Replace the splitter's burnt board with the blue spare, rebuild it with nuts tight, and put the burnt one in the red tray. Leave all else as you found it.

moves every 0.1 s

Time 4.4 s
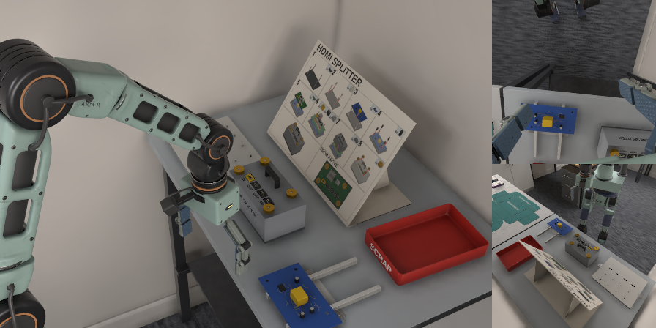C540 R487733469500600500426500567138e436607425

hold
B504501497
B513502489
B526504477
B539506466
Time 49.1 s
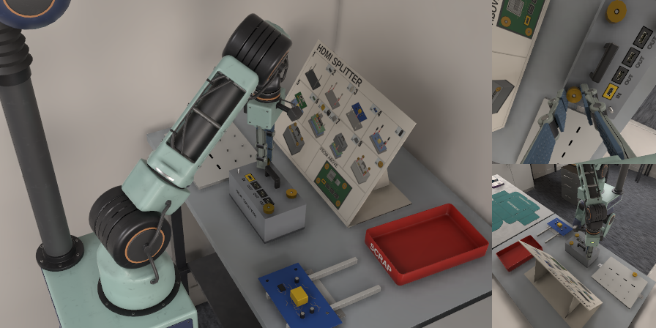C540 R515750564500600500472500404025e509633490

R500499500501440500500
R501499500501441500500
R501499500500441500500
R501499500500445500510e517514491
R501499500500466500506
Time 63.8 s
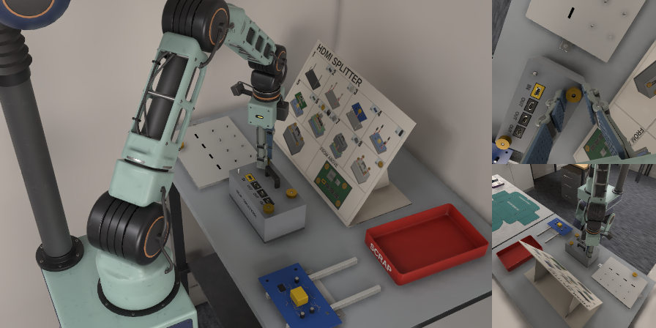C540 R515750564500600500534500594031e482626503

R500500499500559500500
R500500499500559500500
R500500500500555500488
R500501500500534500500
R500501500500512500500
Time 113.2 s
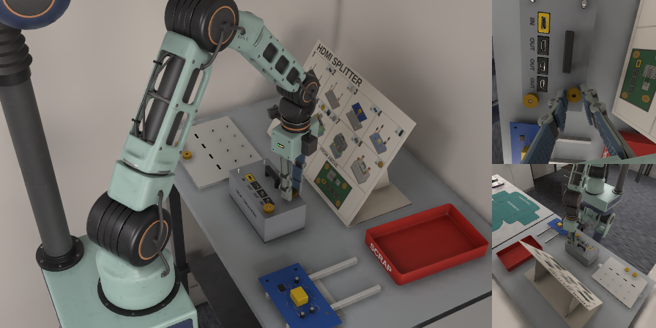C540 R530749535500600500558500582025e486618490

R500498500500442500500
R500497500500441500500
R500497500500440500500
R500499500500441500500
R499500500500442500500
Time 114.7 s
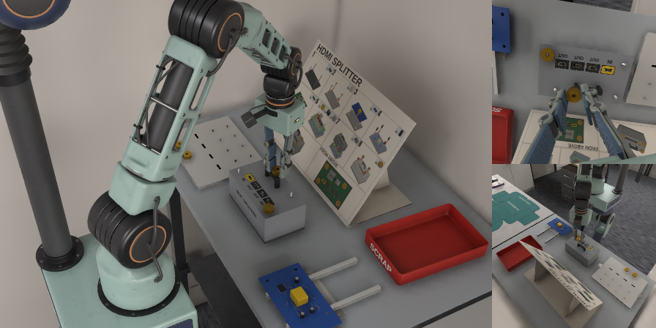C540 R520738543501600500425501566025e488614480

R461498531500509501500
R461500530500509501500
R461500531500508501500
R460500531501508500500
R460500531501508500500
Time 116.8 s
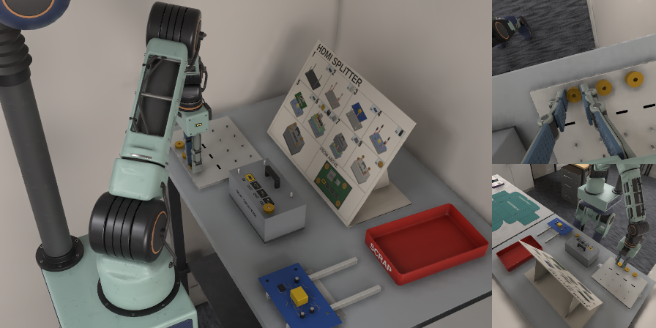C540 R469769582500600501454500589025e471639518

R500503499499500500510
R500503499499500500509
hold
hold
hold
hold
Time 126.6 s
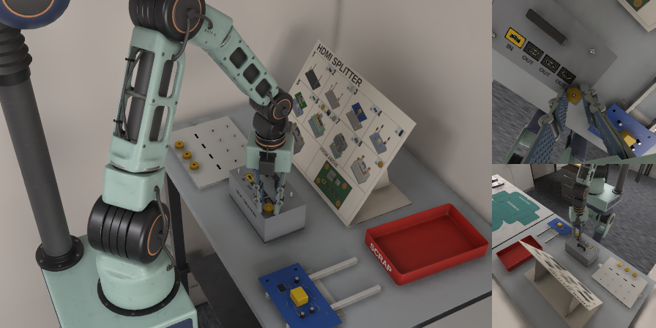C540 R516750522500600500598500482024e473612486

R501500500500453500500
R501500500500443500500
R501500500500441499500
R501500500500440499500
R501500500500441499500
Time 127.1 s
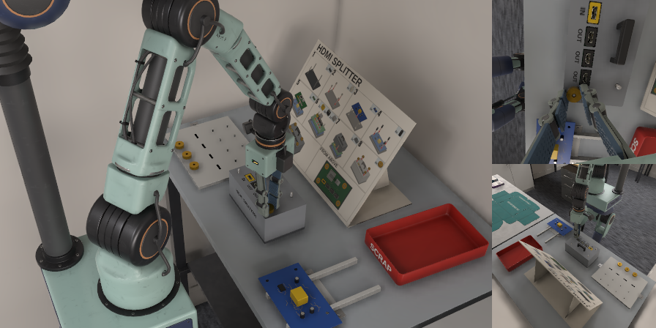C540 R516750522500600500558500581023e479611482

R501500500500441500500
R500500501500441500500
R500500501500441499500
R500500501500441499500
R500500500500440500500
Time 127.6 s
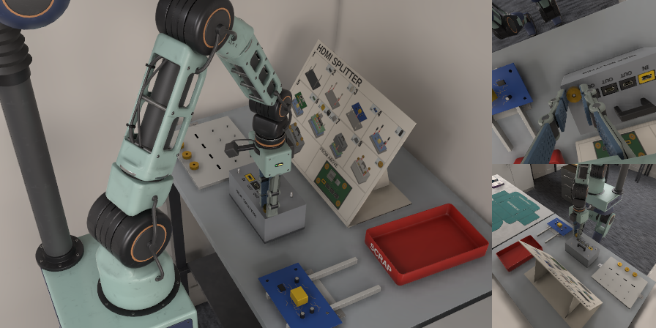C540 R516750522500600500451500587023e484611477

R500500500500441500500
R500500500500442500500
R500500500500441500500
R500500500500441499500
R500500500500441499500
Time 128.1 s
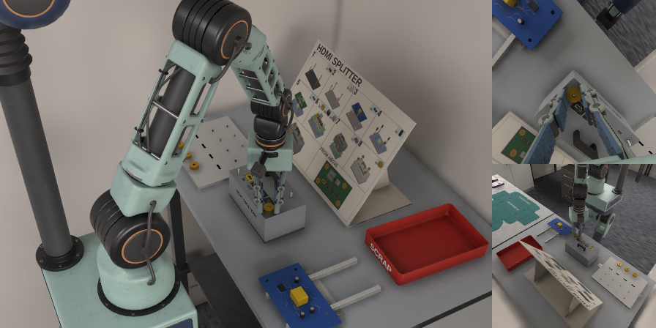C540 R516750522500600500400500494023e491612472

R500500500499441499500e515504488
R500500500499441499500
R500500500500441500500
R500500500500441500500
R500500499500441500500
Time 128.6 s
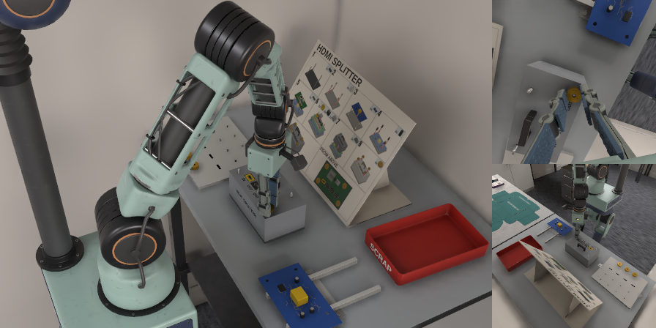C540 R516750522501600500463500407023e499615465

R500500499500442500500
R500500499500442500500
R500499500500446500510
R500499500500465500507
hold
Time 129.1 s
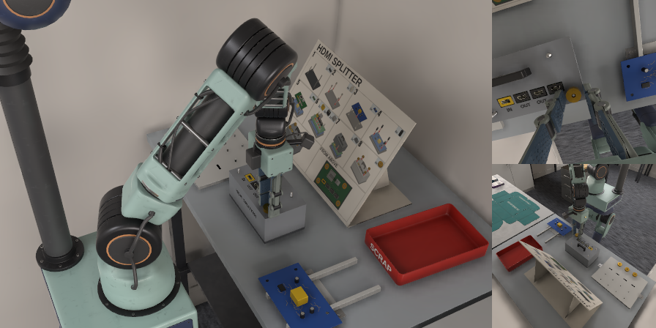C540 R516750522500600500546500411032e507619459

hold
R500501500
R500501499500500500500
R500500500
hold
hold
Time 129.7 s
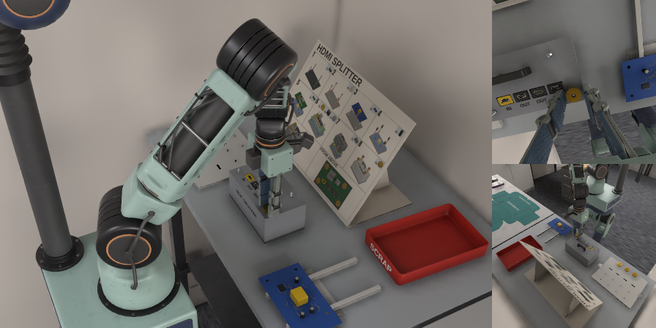C540 R516750522500600500546500411031e507619459

R500500500500525500500
R500500500500550501500
R499500500500558500500
R500500500500559500500
R500500500500559500500
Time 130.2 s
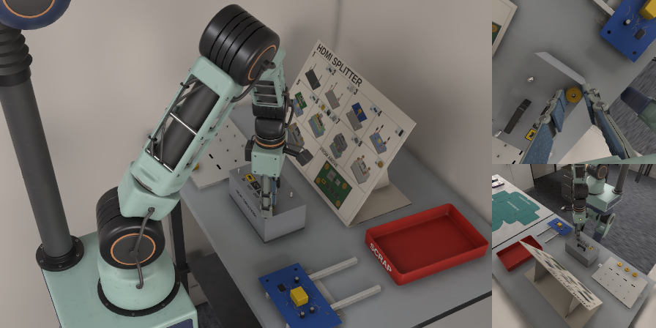C540 R516750522500600500478500403031e500615465

R500500500500559500500
R500500500500559500500
R500500500500559500500
R500500501500559500500
R500500501501559500500
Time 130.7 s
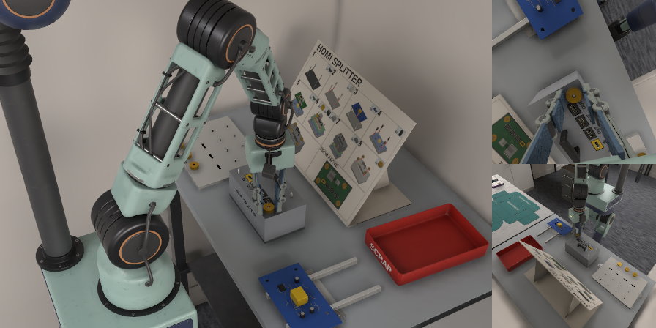C540 R516750522500600500401500490031e492612471

R500500500501558500500
R500500499500559501500
R500500500500560501500
R500500501500559500500
R500500500500559500500
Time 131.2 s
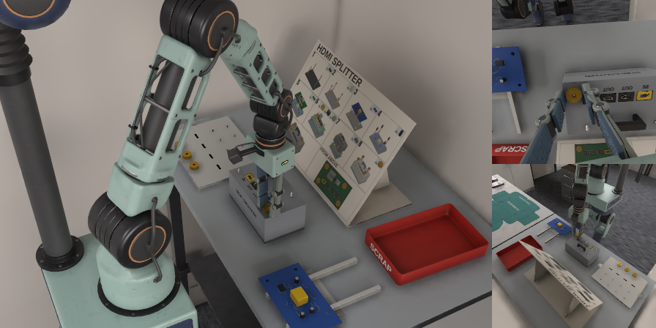C540 R516750522500600500448500585031e485611476

R500500500500559500500
R501500500500558500500
R501500500500559500500
R500500500500558500500
R500500500500558500500
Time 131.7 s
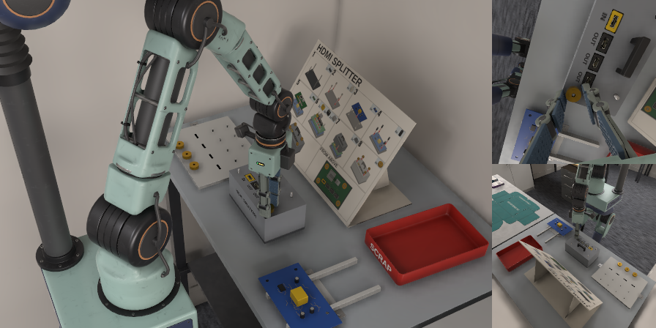C540 R516750522500600500554500584031e479611481

R500500500501558500500
R500500499501559500500
R500500499500559500500
R500500500500555500488e492502507
R500500500500533500500
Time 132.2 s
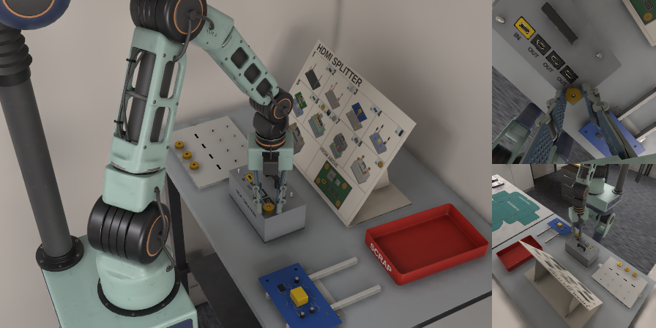C540 R516750522500600500600500490031e474612486

R500500499500512500500
hold
hold
hold
R501500500500495500500
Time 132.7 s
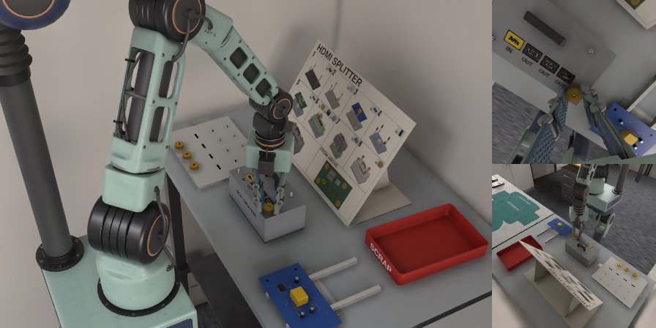C540 R516750522500600500598500479025e473612486

R501500500500474500500
R501500500500452500500
R501500500500442500500
R501500500500440499500
R501500500500441499500
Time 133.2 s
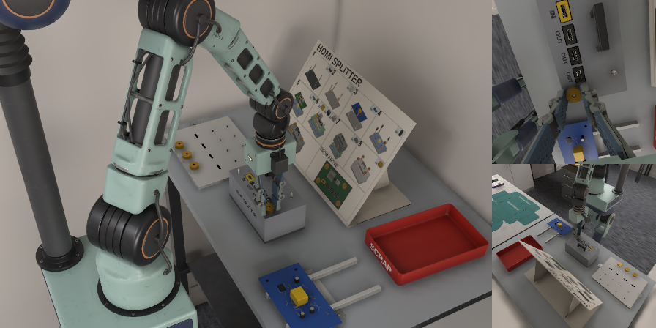C540 R516750522500600500582500557025e478611482

R501500500500440500500
R501500500500440500500
R501500501500441499500
R500500501500441499500
R500500501500441500500
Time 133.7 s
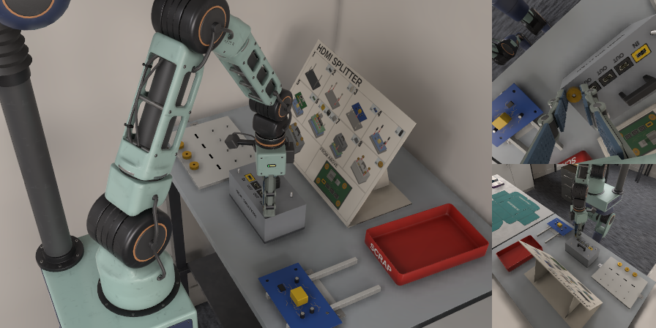C540 R516750522500600500495500600025e483611478

R500500500500441500500
R500500500500441500500
R500500500500441499500
R500500500500441499500
R500500500500441499500
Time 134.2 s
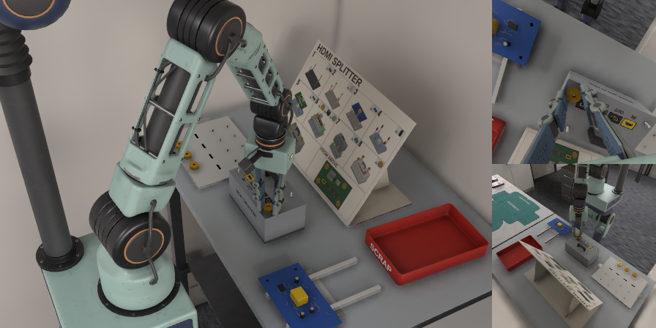C540 R516750522500600500408500539025e490612473

R500500500499441500500
R500500500499440499500
R500500500500440499500
R500499500500441500500
R500499500500441500500
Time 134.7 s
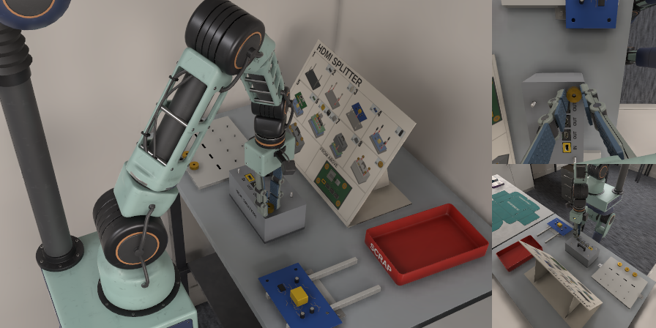C540 R516750522500600500433500426025e497614467

R500499500500440500500e519507485
R500499499500441500500
R500499499500441500500
R500499500500445500510
R500499500500466500506
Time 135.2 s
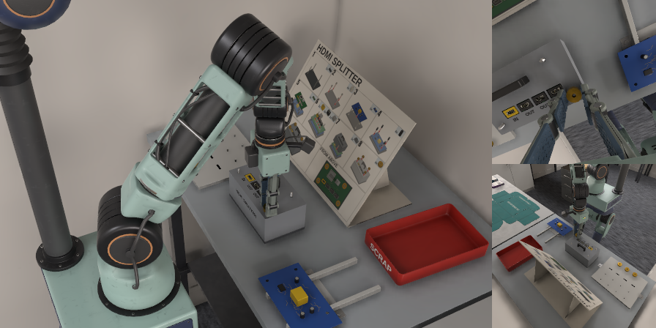C540 R516750522501600500537500407028e506618460

R500500500500489500500
hold
hold
hold
R500500499500525501500
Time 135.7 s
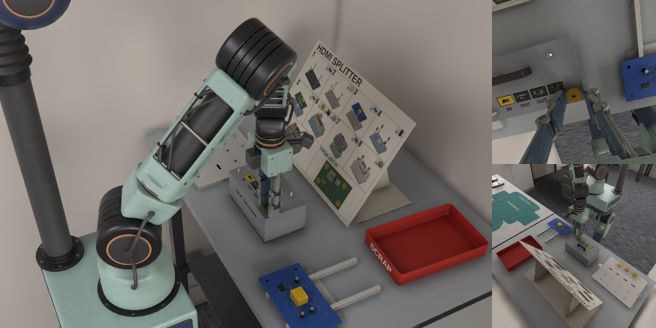C540 R516750522500600500541500409031e507619459

R500500500500550501500
R500500500500558500500
R499500500500559500500
R499500500500559500500
R500500500500559500500
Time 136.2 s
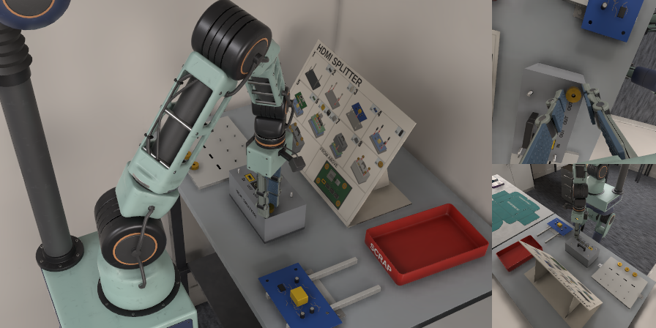C540 R516750522500600500437500422031e498614466

R500500501500559500500
R500499501500559500500
R500500500500559500500
R500500500500559500500
R500500500500559501500
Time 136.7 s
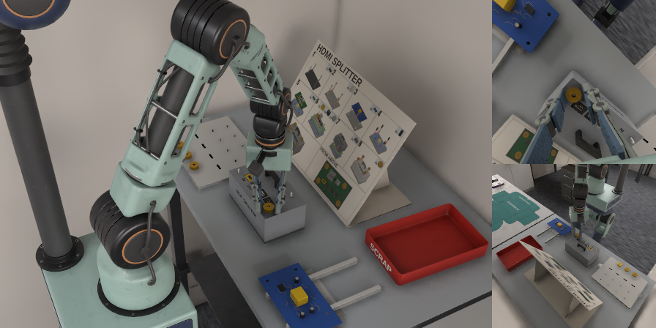C540 R516750522500600500403500523031e490612472

R500500500500559500500
R501500500500558500500
R500500500501559500500
R500500500500559500500
R500500500500558500500
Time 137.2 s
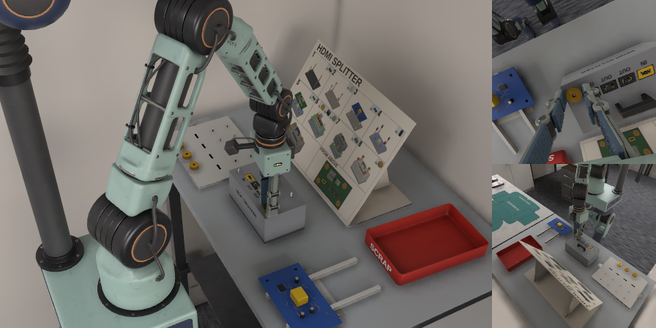C540 R516750522500600500479500598031e484611477

R501500501500559500500
R500500500500558500500
R500500499500559500500
R500500499500559500500
R500500500501559500500
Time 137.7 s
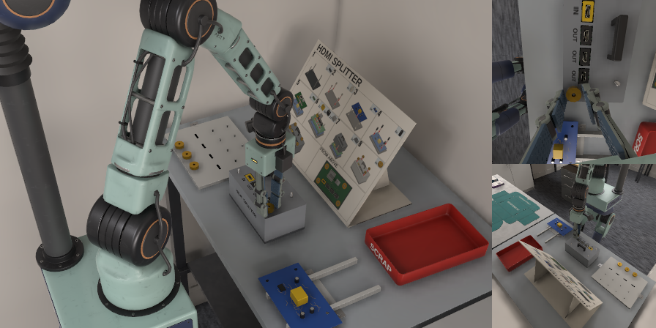C540 R516749522500600500572500570031e478611482

R500500500501559500500
R500501499500558500500
R500501500500555500488
R500500500500534500500
hold
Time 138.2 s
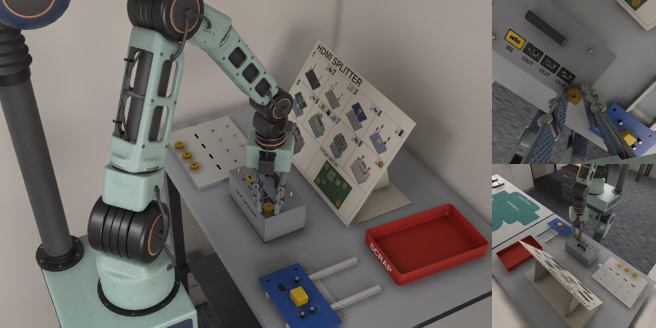C540 R516750522500600500598500480025e472612486

R501500500500501500500
hold
hold
R501500500500495500500
R501500500500475500500
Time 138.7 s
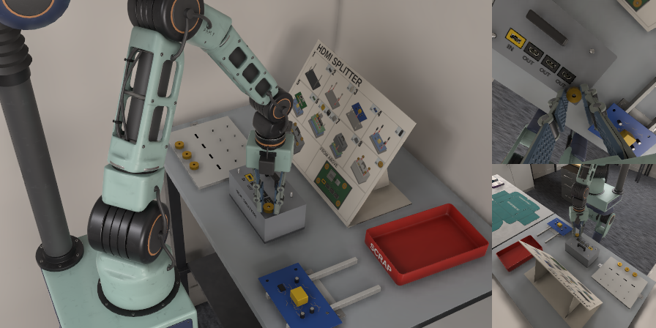C540 R516750522500600500599500487025e473612486

R501499500500453500500
R501499500500442500500e514498488
R501499500500440499500
R501499500500441499500
R501499500500441500500
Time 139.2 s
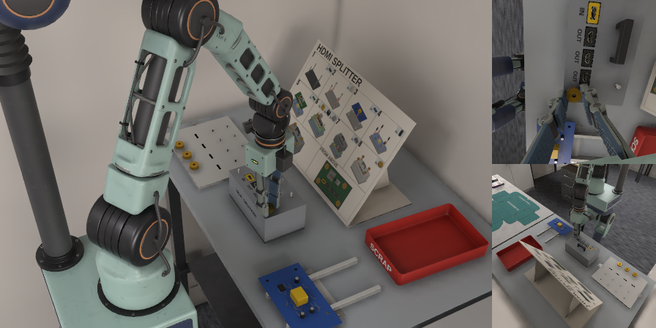C540 R516750522500600500558500581024e479611481

R501499500500441500500
R500499500500441500500
R500499501500440499500
R499500501500441500500
R499500500500441500500
